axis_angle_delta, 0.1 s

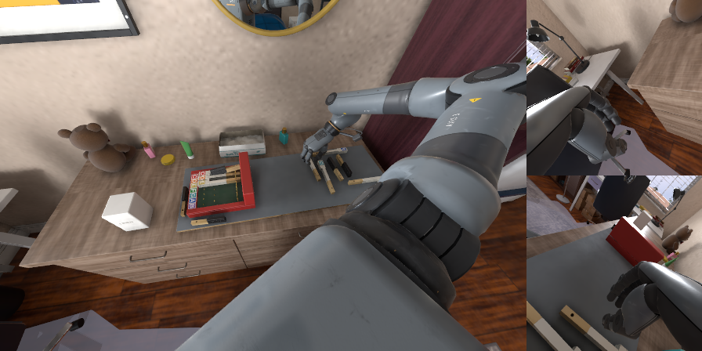R 390 -546 93, 0 0 -100, 34 94 0, 20, tips 17 28 123, 25 65 125, 6 65 125, -13 40 66. L 439 453 175, 2 -1 -100, -90 -43 -1, 23, tips 17 -27 124, 25 -67 125, 6 -67 125, -14 -68 121. Base. Head -38 52. Camera 110 -82 650, 49 -36 -79, -61 -79 -2

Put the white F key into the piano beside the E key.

right position: -0.9 -1.9 -1.9; rotation: -0.01 -0.07 -1.00 5.2; gripper: 2.0; thumb: 0.0 0.0 0.0; index: 0.0 0.0 0.0; middle: 0.0 0.0 0.0; ring: 0.0 0.1 -0.1
left position: 0.0 0.0 0.0; gripper: 2.3; thumb: 0.0 0.0 0.0; index: 0.0 0.0 0.0; middle: 0.0 0.0 0.0; ring: 0.0 0.0 0.0
base: 0.0 0.0 0.0
